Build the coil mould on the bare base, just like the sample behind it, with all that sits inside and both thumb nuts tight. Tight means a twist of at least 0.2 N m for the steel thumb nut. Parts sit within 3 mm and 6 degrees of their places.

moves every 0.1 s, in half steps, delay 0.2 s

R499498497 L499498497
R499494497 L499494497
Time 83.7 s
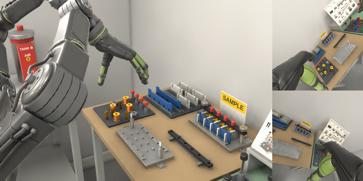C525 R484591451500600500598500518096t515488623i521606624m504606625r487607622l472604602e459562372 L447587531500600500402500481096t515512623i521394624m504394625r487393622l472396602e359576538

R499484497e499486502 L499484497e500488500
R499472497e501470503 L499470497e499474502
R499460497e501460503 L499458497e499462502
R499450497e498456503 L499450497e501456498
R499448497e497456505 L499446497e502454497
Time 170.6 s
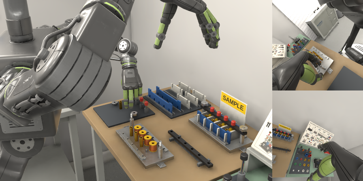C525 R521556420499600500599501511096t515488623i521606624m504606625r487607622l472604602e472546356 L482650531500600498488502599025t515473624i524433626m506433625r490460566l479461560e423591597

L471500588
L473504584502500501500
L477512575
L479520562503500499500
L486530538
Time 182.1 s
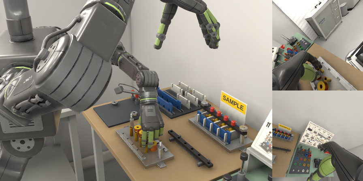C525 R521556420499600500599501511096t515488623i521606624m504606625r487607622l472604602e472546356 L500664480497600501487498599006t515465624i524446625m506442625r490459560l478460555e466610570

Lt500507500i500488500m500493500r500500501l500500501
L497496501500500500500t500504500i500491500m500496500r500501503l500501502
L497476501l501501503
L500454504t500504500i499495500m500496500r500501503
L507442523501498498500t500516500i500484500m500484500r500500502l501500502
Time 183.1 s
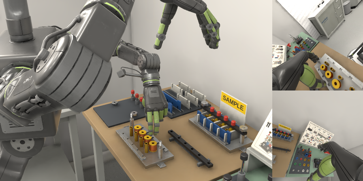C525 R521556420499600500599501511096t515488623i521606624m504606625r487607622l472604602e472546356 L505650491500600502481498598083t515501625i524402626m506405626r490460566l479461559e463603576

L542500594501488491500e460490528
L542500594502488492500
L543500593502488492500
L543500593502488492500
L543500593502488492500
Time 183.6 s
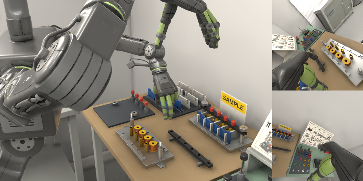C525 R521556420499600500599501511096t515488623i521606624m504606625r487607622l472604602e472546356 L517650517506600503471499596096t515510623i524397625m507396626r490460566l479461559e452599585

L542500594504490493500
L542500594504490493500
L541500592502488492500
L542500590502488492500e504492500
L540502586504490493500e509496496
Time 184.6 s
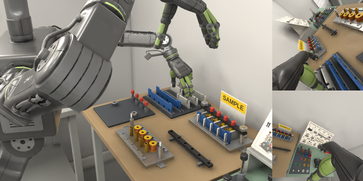C525 R521556420499600500599501511096t515488623i521606624m504606625r487607622l472604602e472546356 L539653564516598510453499588096t515510623i524397625m507396626r490460566l479461559e448598587

L500516504
L499506497
hold
L498498499
hold
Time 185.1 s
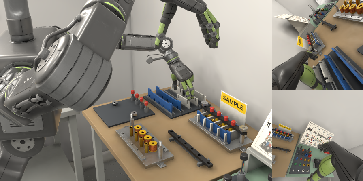C525 R521556420499600500599501511096t515488623i521606624m504606625r487607622l472604602e472546356 L542659569518598511452499588096t515510623i524397625m506396626r490460566l479461559e450601586

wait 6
L498498496
hold
hold
L498496499
hold
hold
hold
hold
hold
Lm500501500
Lt500501500i497499500m499517498
Li494498499m498544485
Lt500502500i493498499m499554461
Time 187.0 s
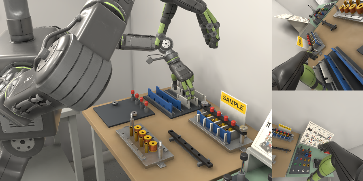C525 R521556420499600500599501511096t515488623i521606624m504606625r487607622l472604602e472546356 L542659569518598511452499588096t515510623i524397625m506396626r490460566l479461559e450601586

Li494499499m501538454
Li497498499m501515467
hold
Lm500501496
hold
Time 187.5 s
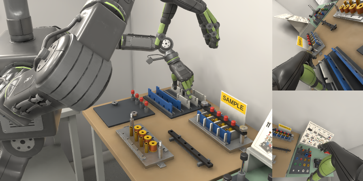C525 R521556420499600500599501511096t515488623i521606624m504606625r487607622l472604602e472546356 L542659569518598511452499588071t515512623i515396624m506456579r490460566l479461559e450601586

hold
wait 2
L499506497t500498501i500501501
L499514497502498501500
L499518497
L498518499
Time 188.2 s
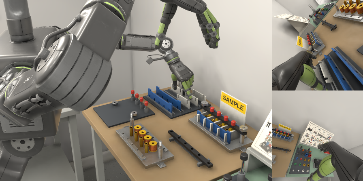C525 R521556420499600500599501511096t515488623i521606624m504606625r487607622l472604602e472546356 L542659569518598511452499588071t515512623i515396624m506457575r490460566l479461559e450601586

L498514499
L498508499
L498504499
hold
hold
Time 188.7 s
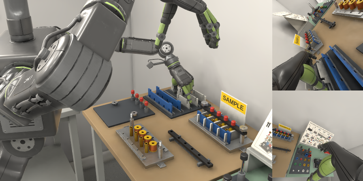C525 R521556420499600500599501511096t515488623i521606624m504606625r487607622l472604602e472546356 L542664569517598512451498587068t515510624i515397624m506457575r490460566l479461559e451603585

Lt500494501i500508501
Li500509501
L497498498i500508501
Lt500500501i500502501
Lt500495502i500506501m500500498r500500499l500500499
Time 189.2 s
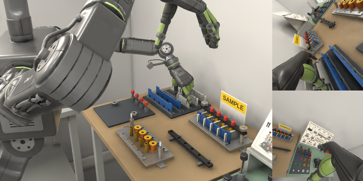C525 R521556420499600500599501511096t515488623i521606624m504606625r487607622l472604602e472546356 L542665569517598512451498587062t515507624i515403625m506457575r490460566l479461559e451603585

Lt500493502i500508501m501500497r500500497l501500497
Lm501500497
Lm500500497r500500497l501499497
Lm500500497r500500497l501500498
Lm500500497l500500498
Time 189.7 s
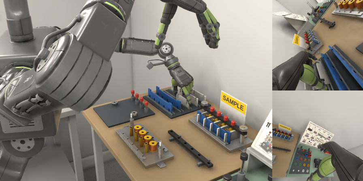C525 R521556420499600500599501511096t515488623i521606624m504606625r487607622l472604602e472546356 L542665568517598512451498587061t515506625i515405625m507456572r490460563l479461557e451603585

Lm500500497r500500497l500500498
hold
Lm500500497r500499498l500499498
L498494499
L498474499
L497452498m500499499r500498499l500499499
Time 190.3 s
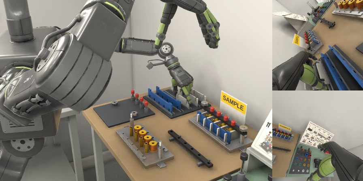C525 R521556420499600500599501511096t515488623i521606624m504606625r487607622l472604602e472546356 L542665568517598512451498587061t515506625i515405625m506456566r490460558l478460553e451603585

L490436489500494500500
L480430479500486500500
L468444467500476500500
L459464459498468499500
L455478455498464499500
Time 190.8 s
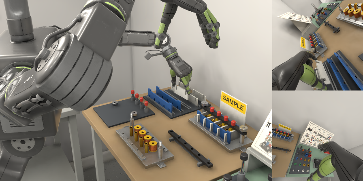C525 R521556420499600500599501511096t515488623i521606624m504606625r487607622l472604602e472546356 L539651566517598513444498583061t515506625i515405625m506455565r490458557l478459552e447598588

L456484453498464499500
L457486451497466498500
L454490452496466500500
L456492453497464501500
L456492453500464500500e494494503
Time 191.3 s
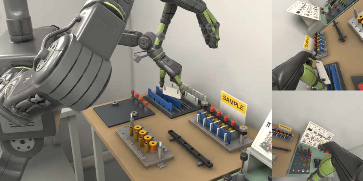C525 R521556420499600500599501511096t515488623i521606624m504606625r487607622l472604602e472546356 L527646553514598516421501561061t515506625i515405625m506455565r490458557l478459552e435594594

L456492453500464500500
L457490456498464499500
L455492455498464499500
L458492454499464497500
L458492454501464498500
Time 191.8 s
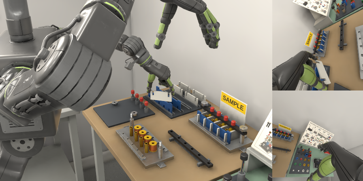C525 R521556420499600500599501511096t515488623i521606624m504606625r487607622l472604602e472546356 L515644541509598519405503531061t515506625i515405625m506455565r490458557l478459552e433593594

L458490454500464500500
L457490456500464500500
L455492455500464500500
L458494454501464498500
L460496453503466499500e579528445
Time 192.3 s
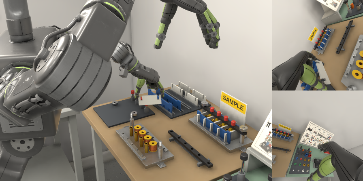C525 R521556420499600500599501511096t515488623i521606624m504606625r487607622l472604602e472546356 L505642530505598520400505500061t515506625i515405625m506455565r490458557l478459552e444598590

L465498454502468501500e583502442
L469500454500470500500e592442443
L464510458502470501500e597400434
L458520466503470502500e588398422
L464530479502476501500e560434431
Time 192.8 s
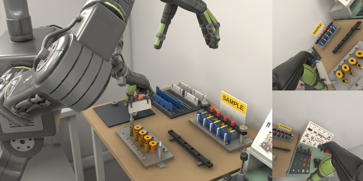C525 R521556420499600500599501511096t515488623i521606624m504606625r487607622l472604602e472546356 L494642516501598521406508467061t515506625i515405625m506455565r490458557l478459552e465598576

L479538492e530470457
L493538500501496503500e513492478
L498528503e507496488
L498516503e503496495
hold
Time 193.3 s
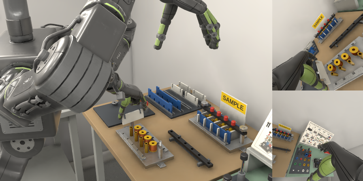C525 R521556420499600500599501511096t515488623i521606624m504606625r487607622l472604602e472546356 L488651512498597522412508454061t515506625i515405625m506455565r490458557l478459552e479584562

hold
hold
hold
L497498501
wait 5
L499500502
hold
hold
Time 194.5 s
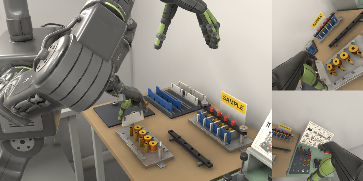C525 R521556420499600500599501511096t515488623i521606624m504606625r487607622l472604602e472546356 L488652512497597522411508454061t515506625i515405625m506455565r490458557l478459552e480583561

hold
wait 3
L497502501e502496497
L497508498e507492488
L497516498e509490480
L497522501e507500488
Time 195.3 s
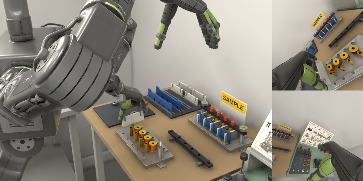C525 R521556420499600500599501511096t515488623i521606624m504606625r487607622l472604602e472546356 L488653512497597522411508454061t515506625i515405625m506455565r490458557l478459552e480583561

L499524502500500500500
L499522502
L497514501
L496508500
L496504500
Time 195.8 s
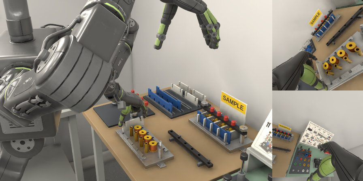C525 R521556420499600500599501511096t515488623i521606624m504606625r487607622l472604602e472546356 L488658512497597522411508454061t515506625i515405625m506455565r490458557l478459552e481584558

L494502499
L494502499
L494500499
L496500500
L496502500t499495501i501508501
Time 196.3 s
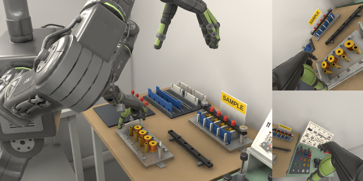C525 R521556420499600500599501511096t515488623i521606624m504606625r487607622l472604602e472546356 L487661512497597522411508454061t515506625i515404625m506455565r490458557l478459552e482586558

L499504502498500503500
L501504503496500507500
L502502504495500509500
L503502502496500507500
L502500501498500503500
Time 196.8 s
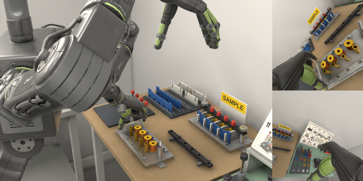C525 R521556420499600500599501511096t515488623i521606624m504606625r487607622l472604602e472546356 L488662512495598521411505454061t514505625i516404625m506455565r490458557l478459552e481586559

L499498502499500502500
L499498502
hold
hold
hold
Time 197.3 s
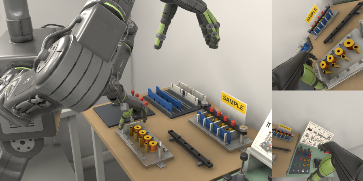C525 R521556420499600500599501511096t515488623i521606624m504606625r487607622l472604602e472546356 L488662512491598519411501454061t514506625i516404625m506455565r490458557l478459552e480585561

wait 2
Lt501497501i500504501
Lt500499500i500499500
Lt500502500i500498500
Lt500504499i500496500
Lt500505499i500490498m500501502r500500502l500500502
L497496501i500492498m500501505r500500503l501502503
L497476501i500496499m500501507r500500504l501502503
L501456505500502500500t500499501i499502501m500500506r500500504l500501502e493464508
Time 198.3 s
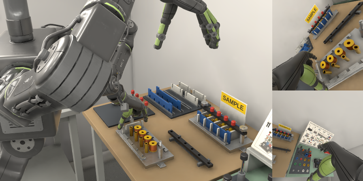C525 R521556420499600500599501511096t515488623i521606624m504606625r487607622l472604602e472546356 L488662512491598519411501454070t515511623i516396624m506456566r490458558l478459553e480585561

L511450525500512500500m500500504r500503504l500500502
L524452547502524501500r500502504l500500502
L531466562502532501500m500500501
L535480570500536500500m500500501l500500502
L537492571500536500500r500500501e398500582
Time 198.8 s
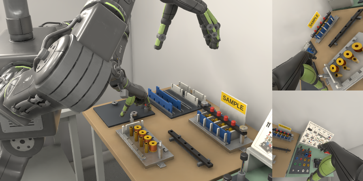C525 R521556420499600500599501511096t515488623i521606624m504606625r487607622l472604602e472545356 L492651519493597521406501466069t515510623i515397624m506457573r490460565l478461557e474576569

L538496569503536499500l500500502e394524577
L537498571503536499500e396526562
L537496571503536499500l501500501e405514546
L538498569501536498500e415518533
L538498569501536498500e428520523
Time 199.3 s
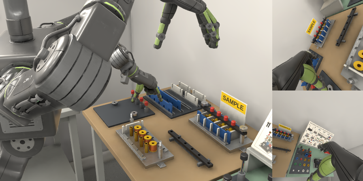C525 R521556420499600500599501511096t515488623i521606624m504606625r487607622l472604602e472546356 L503650539500597524400500499068t515510623i515397624m506457574r490460566l478461559e447576590

L535500570503536499500e445512514
L536498568503536499500e463500508
L538498569501536498500e471500506
L536498568501538498500e485506502
L536498568504536498500
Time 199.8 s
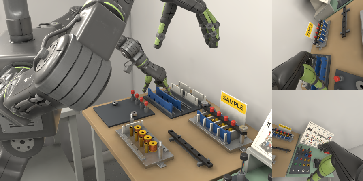C525 R521556420499600500599501511096t515488623i521606624m504606625r487607622l472604602e472546356 L514650558508597525406499533068t515510623i515397624m506457574r490460566l479461559e429578596

L535496567504536498500
L534498564504534498500
L535498563502534497500e523514497
L536500565502536497500
L536502568502536497500
